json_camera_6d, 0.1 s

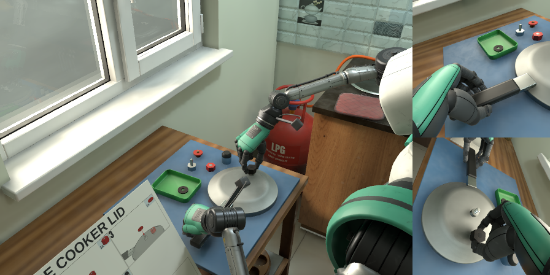R 137 92 1195, 3 82 56, -84 33 -43, 11, tips 16 28 124, 16 64 125, 7 44 66, -9 40 58, -21 40 53. L 5 234 1035, 22 55 81, 84 32 -44, 26, tips 16 -25 124, 21 -66 126, 5 -66 125, -12 -66 122, -27 -65 109. Base. Camera 819, -3 -83 -56
{"right": {"position": [0.137, 0.092, 1.195], "rotation": [0.542, 0.461, -0.703, -0.840, 0.328, -0.432], "gripper": 0.011, "thumb": [0.016, 0.028, 0.124], "index": [0.016, 0.064, 0.125], "middle": [0.007, 0.044, 0.066], "ring": [-0.009, 0.040, 0.058], "little": [-0.021, 0.040, 0.053]}, "left": {"position": [0.005, 0.234, 1.035], "rotation": [0.502, -0.773, 0.388, 0.837, 0.321, -0.442], "gripper": 0.026, "thumb": [0.016, -0.025, 0.124], "index": [0.021, -0.066, 0.126], "middle": [0.005, -0.066, 0.125], "ring": [-0.012, -0.066, 0.122], "little": [-0.027, -0.065, 0.109]}, "base": [0.000, 0.000, 0.000]}

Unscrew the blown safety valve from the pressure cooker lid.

{"right": {"position": [0.137, 0.092, 1.195], "rotation": [0.846, 0.282, -0.452, -0.532, 0.493, -0.688], "gripper": 0.000, "thumb": [0.017, 0.046, 0.119], "index": [0.018, 0.046, 0.119], "middle": [0.007, 0.044, 0.064], "ring": [-0.010, 0.040, 0.058], "little": [-0.021, 0.041, 0.051]}, "left": {"position": [0.005, 0.234, 1.035], "rotation": [0.500, -0.774, 0.388, 0.839, 0.320, -0.441], "gripper": 0.011, "thumb": [0.017, -0.057, 0.112], "index": [0.021, -0.050, 0.120], "middle": [0.004, -0.058, 0.122], "ring": [-0.012, -0.061, 0.120], "little": [-0.027, -0.064, 0.109]}, "base": [0.000, 0.000, 0.000]}
